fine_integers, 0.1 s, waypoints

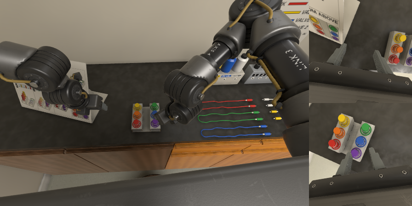R 408 -72 120, 43 25 -87, 49 -87 -1, 44. L 457 202 146, 34 -6 -94, -15 -99 1, 70. Base. Head -7 56. Camera 120 -7 642, 55 -7 -83, -12 -99 0
40760,-7200,11988,-28184,-7366,-7401,4419,45691,20209,14606,30555,-2280,5355,6973,0,0,0,-1207,9795

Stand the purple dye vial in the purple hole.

41610,-14304,13700,-29621,-4737,-6327,4419,45755,20099,14667,30564,-2284,5364,6973,-4,0,-2,-1206,9761
